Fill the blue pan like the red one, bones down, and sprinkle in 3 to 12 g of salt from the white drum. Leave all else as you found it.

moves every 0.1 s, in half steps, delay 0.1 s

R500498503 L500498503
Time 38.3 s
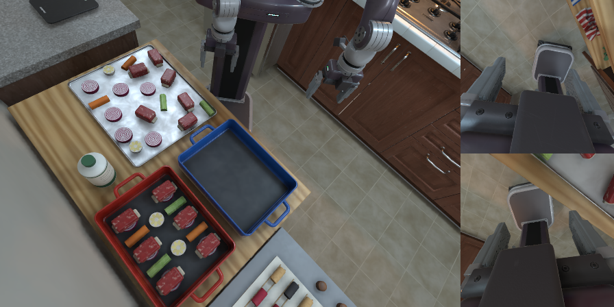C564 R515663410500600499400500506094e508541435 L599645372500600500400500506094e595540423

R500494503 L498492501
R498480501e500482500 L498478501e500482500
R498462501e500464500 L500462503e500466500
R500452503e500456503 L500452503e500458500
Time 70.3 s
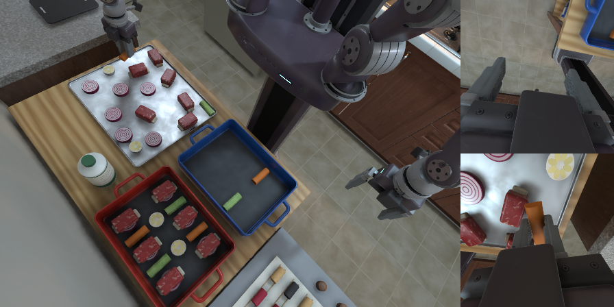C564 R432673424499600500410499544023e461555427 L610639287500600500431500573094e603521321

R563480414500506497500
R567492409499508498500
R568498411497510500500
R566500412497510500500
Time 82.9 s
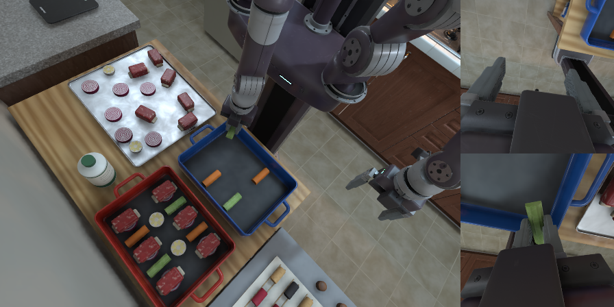C564 R530670349499600500409499541021e529545368 L610639287500600500431500573094e603521321

R524508469499538498500
R524514469497538500500
R526528468500534500500
R526542468500530500500
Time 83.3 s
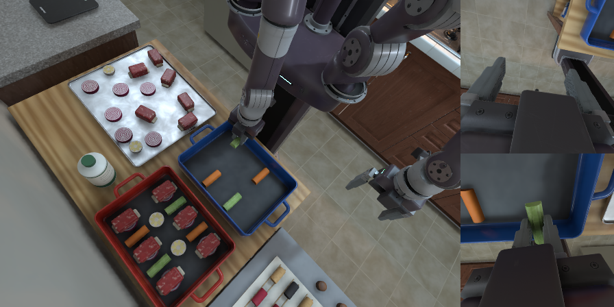C564 R536673342499600500424499565021e534549365 L610639287500600500431500573094e603521321

R519558475497518500500
R510568487497506500500
R503554498
R500534503
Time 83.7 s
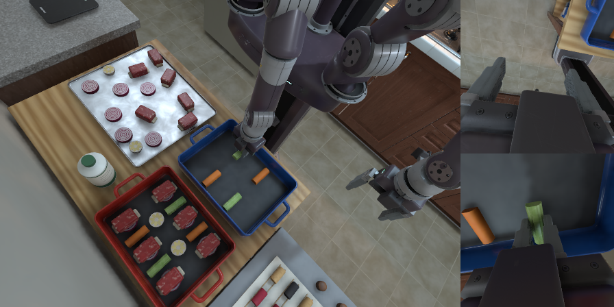C564 R540686337499600501432499573021e537562359 L610639287500600500431500573094e603521321

R498518504
R500510503
R500504503
hold
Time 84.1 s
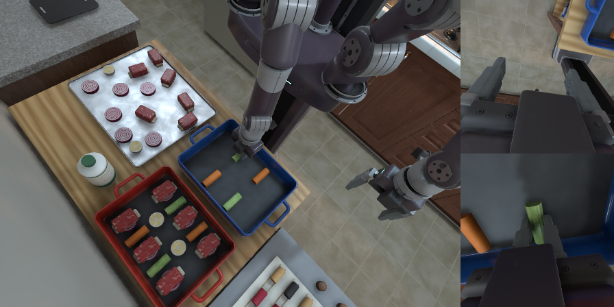C564 R539690337500600500432500573021e537567358 L610639287500600500431500573094e603521321

hold
R500500503500500500510
hold
hold
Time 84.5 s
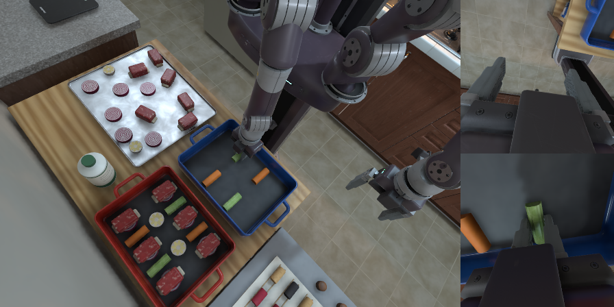C564 R539690337500600500432500573031e537567358 L610639287500600500431500573094e603521321

hold
R501490502
R501478502
R498456504
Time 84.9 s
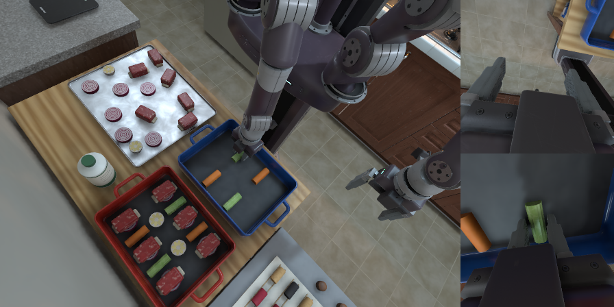C564 R539689337500600500432500573031e537566358 L610639287500600500431500573094e603521321

R493432508
R478424517500498500500
R454432532500496500500
R432450547502490499500
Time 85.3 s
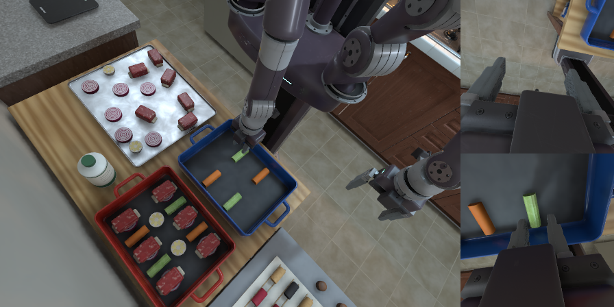C564 R536675339500600499431500572031e535554362 L610639287500600500431500573094e603521321

R418472555502482499500
R410488561501476502532
R410496563501472502500
R412498562500468500500
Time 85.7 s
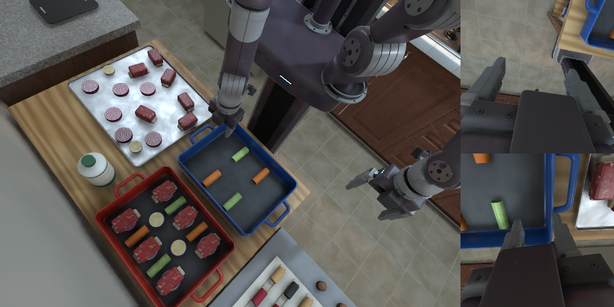C564 R518670351500600500421500562060e522546368 L610639287500600500431500573094e603521321

R410498563500466500500
R410500563501466502500
R409500562501468502500
R409498562500468500500
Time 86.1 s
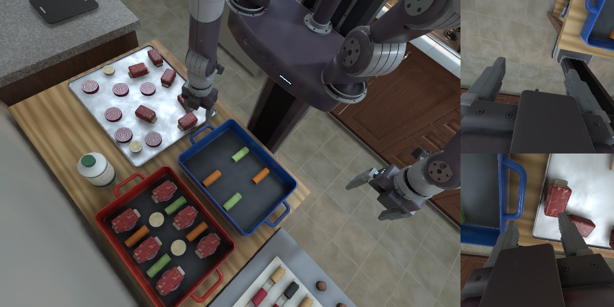C564 R497670363500600500408500540063e505544375 L610639287500600500431500573094e603521321

R410498561500466500500
R409498559500466500500e435504560 Le502500499
R406498562500466500500
R407498563500468500500
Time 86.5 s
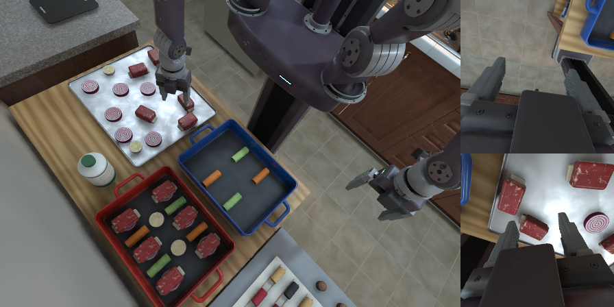C564 R477670376500600500401500515063e489545385 L610639286500600500431500573094e603521321

R410500563501468502500
R407500563501466502500
R409500562501466502500
R409500562501466502500
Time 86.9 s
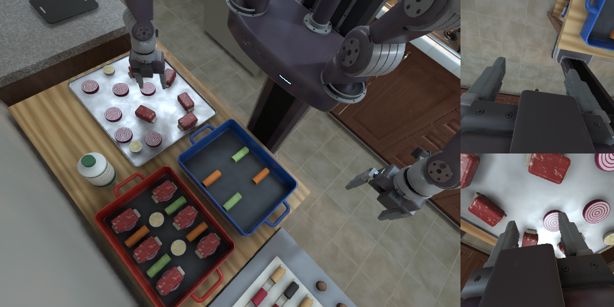C564 R457670388501600500401501490063e476546398 L610639287500600500431500573094e603521321

R407500563501468502500
R407498563501468502500
R408498565500466503500
R410502563500468503500
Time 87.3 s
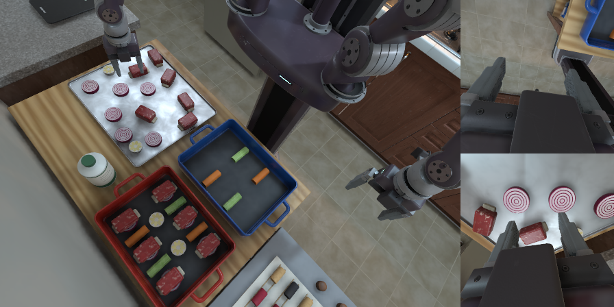C564 R436670401501600500406501465063e467550409 L610639287500600500431500573094e603521321

R409508562501472502500
R415520557501478502500
R431536548501486502500
R451542535501492502500
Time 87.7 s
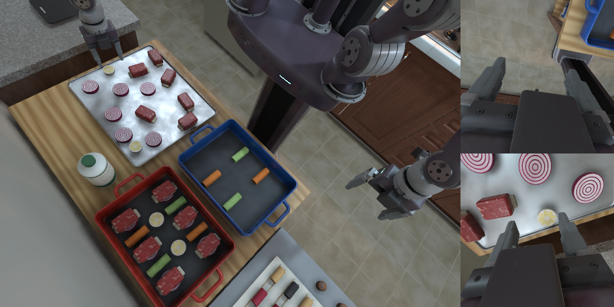C564 R417673413501600500415500448063e459559419 L610639287500600500431500573094e603521321

R477538520
R492524509
R500510503
hold
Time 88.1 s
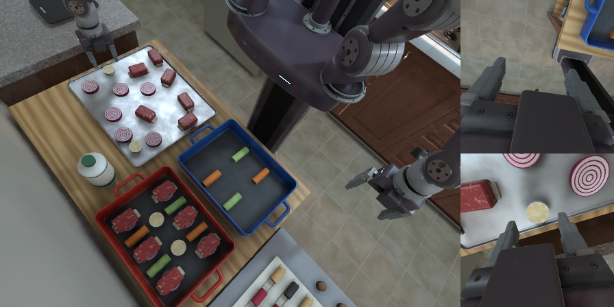C564 R412680416500600500416500446063e455569422 L610639287500600500431500573094e603521321

hold
hold
R502510499
R503522498
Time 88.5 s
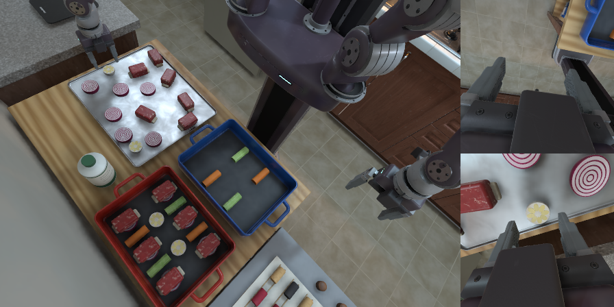C564 R412680416500600500416500446063e455569422 L610639287500600500431500573094e603521321

R502534499
R500540500
R503534500
R503522500
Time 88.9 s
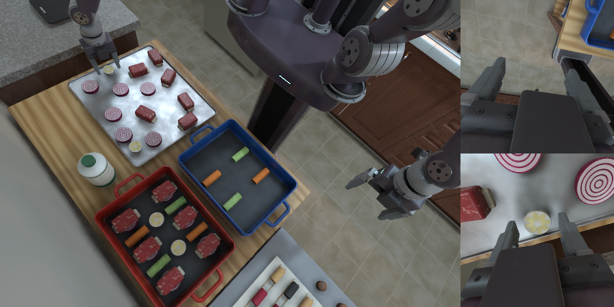C564 R412688416500600500416501446063e454575421 L610639287500600500431500573094e603521321

R501508502
hold
hold
R502498499498500501475
hold
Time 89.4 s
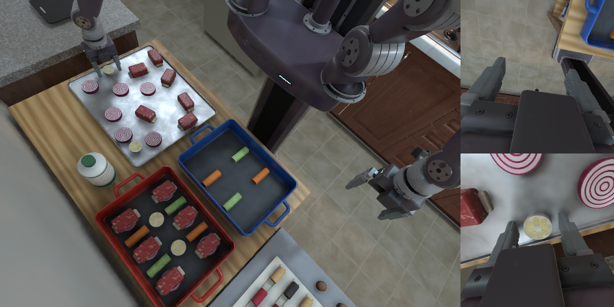C564 R412691416500600500416500446063e454578421 L610639287500600500431500573094e603521321

R501498502
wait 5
R502498499
hold
hold
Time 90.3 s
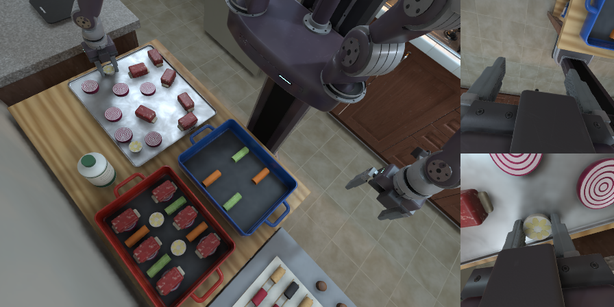C564 R412691416500600500416500446042e454578421 L610639287500600500431500573094e603521321

hold
R501484502
R501466502
R504442499
R511424492
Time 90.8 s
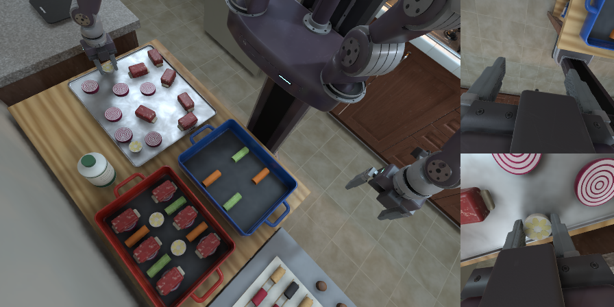C564 R412687416499600500416499446042e454575421 L610639287500600500431500573094e603521321

R530424477
R551438458500502497500
R568458443500506497500
R577478436499510498500
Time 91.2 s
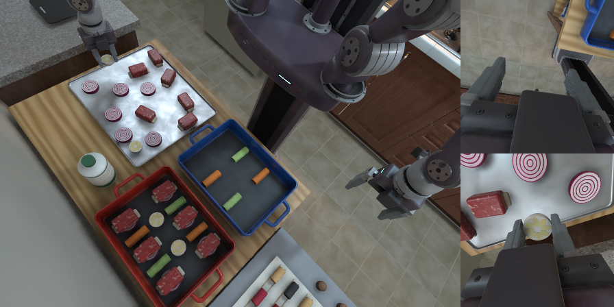C564 R418672411499600500415499447042e459559418 L610639287500600500431500573094e603521321

R583490431499514498500
R583496431500516497500
R583498431499518498500
R585498433500518500500
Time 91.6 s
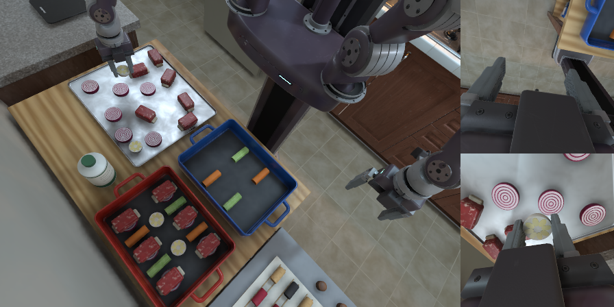C564 R436669396500600500411500455042e467551408 L610639287500600500431500573094e603521321

R586500432500518500500
R583500431499518498500
R582498433499518498500
R583498431499518498500
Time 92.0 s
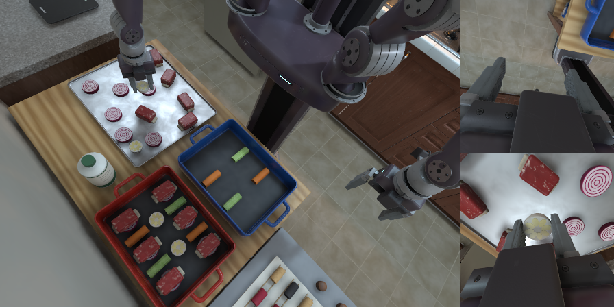C564 R454669381499600500405499468042e476548395 L610639287500600500431500573094e603521321

R583500431499518498500
R583500431499518498500
R582500433499518498500
R582500433499518498500
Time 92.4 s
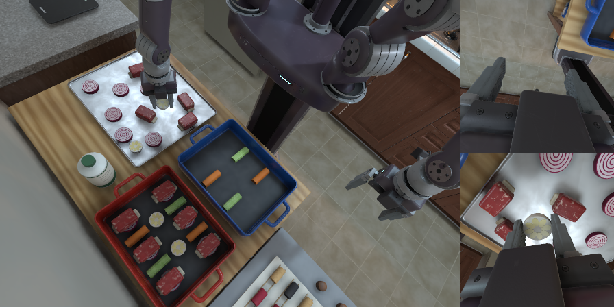C564 R472669366499600501402499481042e488547383 L610639287500600500431500573094e603521321

R582500433499518498500
R582500433499518498500
R582500433499518498500
R582500433499518498500
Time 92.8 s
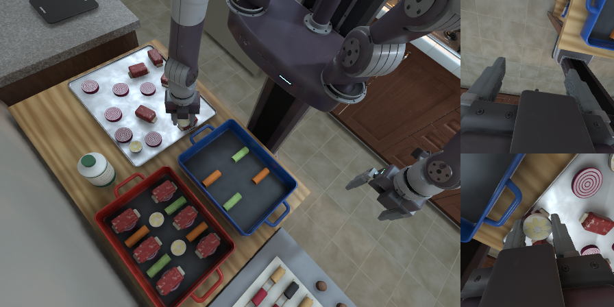C564 R491670351499600501400499495042e502547373 L610639286500600500431500573094e603521321

R582500433499518498500
R582498433499518498500
R581498431497518500500
R581500431497518500500
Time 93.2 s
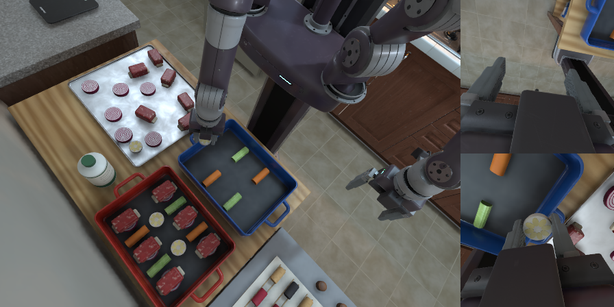C564 R509669336499600501400499509042e516550366 L610639287500600500431500573094e603521321

R583500431499518498500
R582500430499518498500
R581506431499516498500
R580514434499512498500
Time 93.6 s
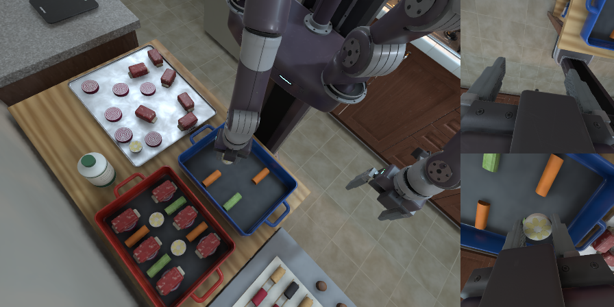C564 R527670321499600501402499522042e528555360 L610639287500600500431500573094e603521321

R571532441497508500500
R558550454497506500500
R537564472
R518572487
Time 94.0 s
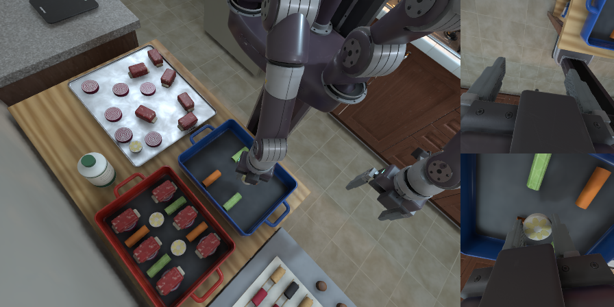C564 R543676308499600501404499529042e538568355 L610639287500600500431500573094e603521321

R506558498
R501536502
R500518503
R500510503
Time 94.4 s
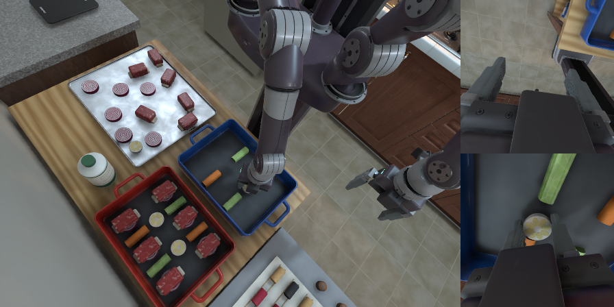C564 R545689306500600500404500529042e539579352 L610639287500600500431500573094e603521321

hold
hold
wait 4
R498500504
hold
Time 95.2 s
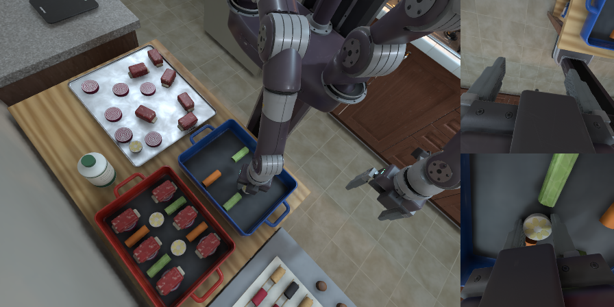C564 R545690307500600500404500529042e539581352 L610639287500600500431500573094e603521321

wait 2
R501500504500500500510
R501500504500500500508
hold
R500500503
hold
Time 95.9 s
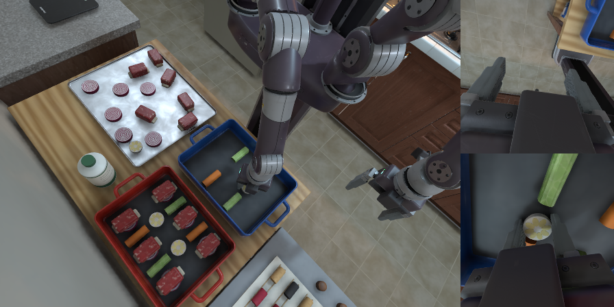C564 R545690307500600500404500529042e539580352 L610639287500600500431500573094e603521321

hold
R501490502
R501476502
R498456504
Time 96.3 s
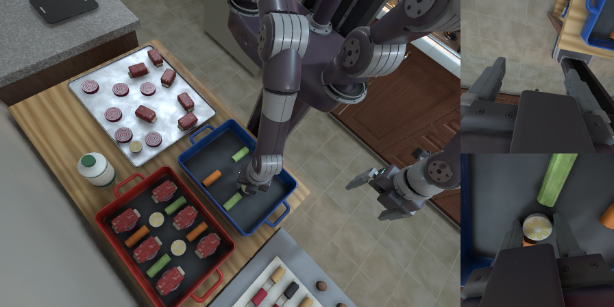C564 R545690307500600500404500529050e539580352 L610639287500600500431500573094e603521321

R492432506
R474424512500504500500
R450432520500508500500
R428450527503516500500
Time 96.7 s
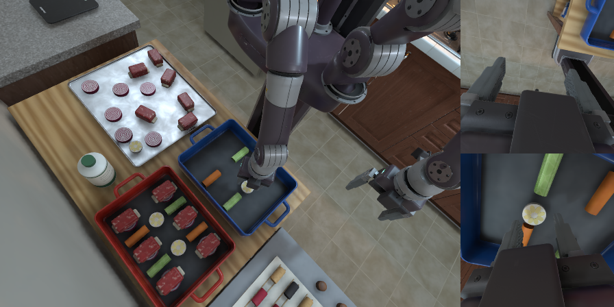C564 R542677308500600499405500530050e537568355 L610639287500600500431500573094e603521321

R414470533503526500500
R411486535500534500503
R411494535500536500500
R413498534501536502500
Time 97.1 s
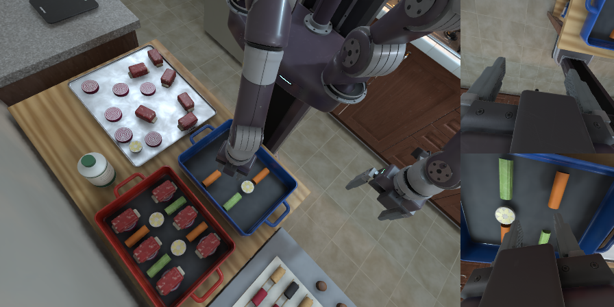C564 R525670313500600499412501547053e526559358 L610639287500600500431500573094e603521321

R413500534501536502500
R413498534501538502500
R413498534501538502500
R413500534501536502500
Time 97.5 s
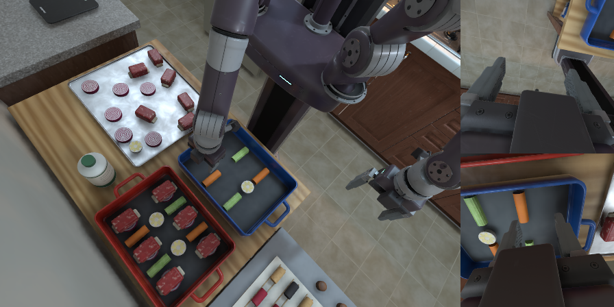C564 R505670320500600500428500570053e514557361 L610639287500600500431500573094e603521321

R414500533500536500500
R414498533500536500500
R413498534500536503500
R413498534500536503500
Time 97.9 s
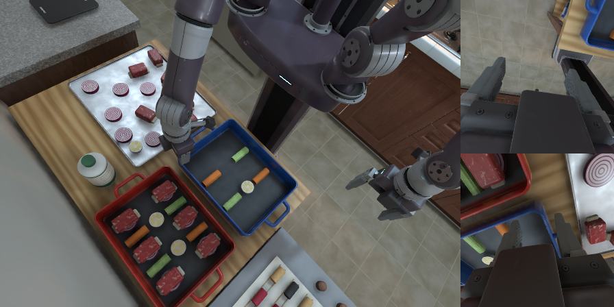C564 R486670326501600500450500587053e502558365 L610639287500600500431500573094e603521321

R414498533501538502500
R414502533501536502500
R411506532500536503500
R419520532500530500500
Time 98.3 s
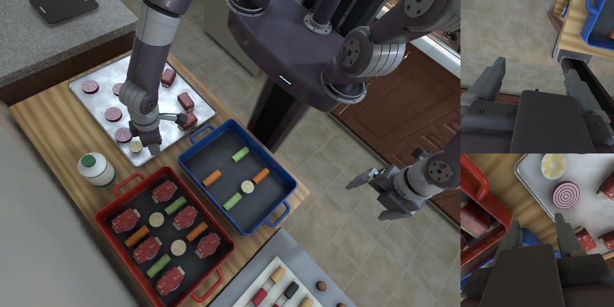C564 R466670332501600500477500597053e490560370 L610639287500600500431500573094e603521321

R428534527500522500500
R447540520500514503500
R474536512
R494524505
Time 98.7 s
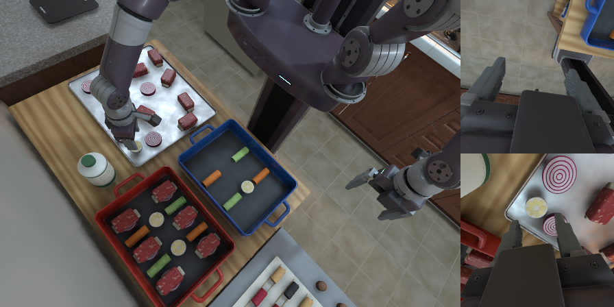C564 R450677338501600500495500600053e481569373 L610639287500600500431500573094e603521321

hold
hold
R501500502
hold
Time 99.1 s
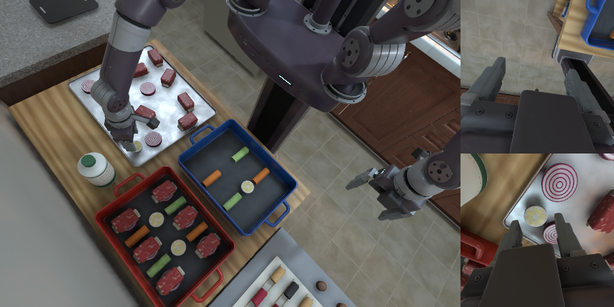C564 R449680338500600500495500600053e480571373 L610639287500600500431500573094e603521321

R503504500500500500504
R506514498
R506528498
R504540499
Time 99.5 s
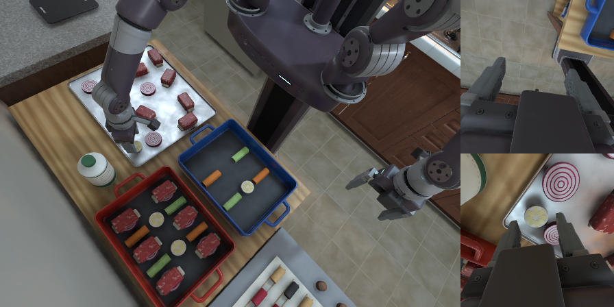C564 R450682337500600501495499600057e480573373 L610639287500600500431500573094e603521321

R501542502
R500530503
R500516503
hold
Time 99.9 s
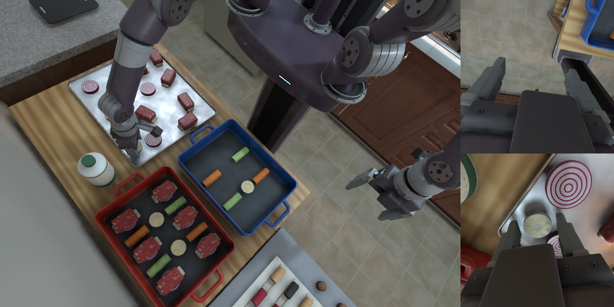C564 R450690337500600501495499600057e480580372 L610639287500600500431500573094e603521321

hold
R502498503500500500482
hold
R500498503
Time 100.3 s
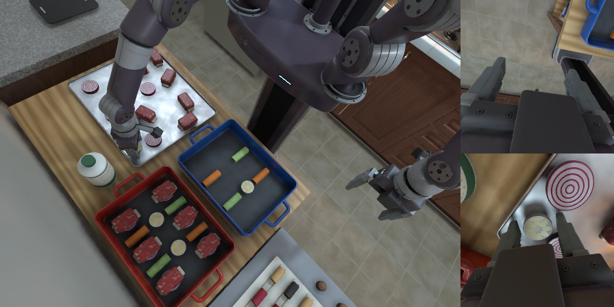C564 R450691337500600500495500600055e480581371 L610639287500600500431500573094e603521321

hold
hold
R500498503499500498496
hold
hold
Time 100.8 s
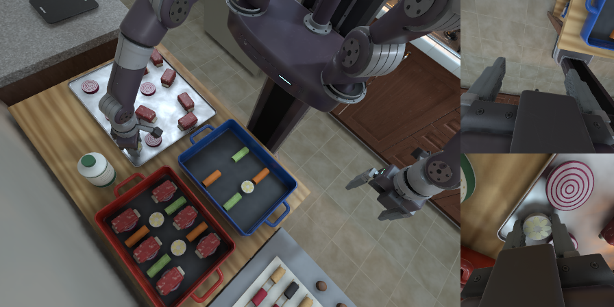C564 R450691337500600500495500600042e480581372 L610639287500600500431500573094e603521321

hold
R501486502
R501468502
R506442501
